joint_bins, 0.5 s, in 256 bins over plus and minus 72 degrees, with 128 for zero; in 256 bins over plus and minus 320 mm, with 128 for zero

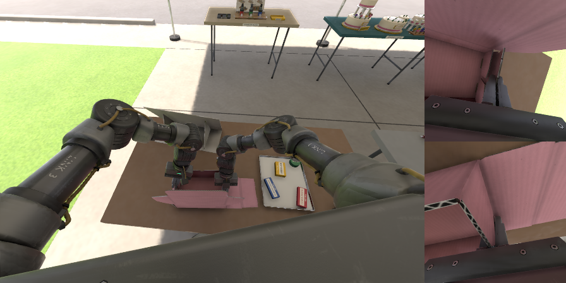R joints 61 10 -118 68 -58 9 -19, 361 -123 804, -42 8 -90, -18 -98 0, 3. L joints 78 -7 -127 76 -76 10 -13, 404 111 920, -25 37 -90, 17 93 33, 2. Torso joints 929. Base. Head -10 54. Camera 119 -14 1616, 58 -10 -81, -17 -98 0

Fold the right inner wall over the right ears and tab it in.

128 128 128 129 128 128 128 1 129 125 126 127 129 130 130 1 128 128 128 128 128 128
